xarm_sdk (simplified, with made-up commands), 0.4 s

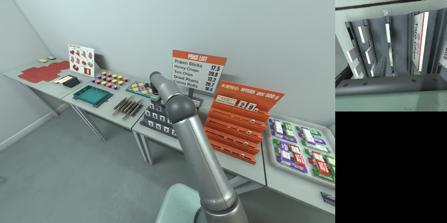R 512 489 115, 0 -1 -100, 100 0 0, 22. Base. Camera 5 183 684, 62 29 -73, 42 -91 0
arm.set_servo_cartesian([512.1, 488.8, 115.4, 179.9, 0.4, 89.8])
arm.set_gripper_position(169)
base.move(0.0, 0.0, 0.0)

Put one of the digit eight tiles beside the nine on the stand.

arm.set_servo_cartesian([512.2, 488.6, 115.3, 180.0, 0.1, 89.8])
base.move(0.0, -0.1, 0.0)
